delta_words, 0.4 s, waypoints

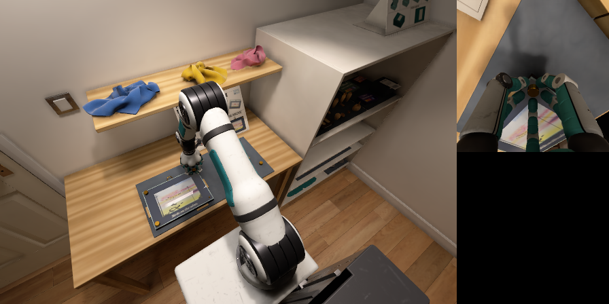R -183 864 602, 0 100 0, 25 0 -97, 30, tips 0 -23 147, 21 -7 146, 14 18 147, -14 19 146, -22 -7 146. Base. Head -32 50. Camera 911, 0 77 64, 100 0 0

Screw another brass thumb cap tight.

R up 1 away 1 ccw 3 close 1t500502500i500500500m499499500r500501500l501500501 B500500500 E501500
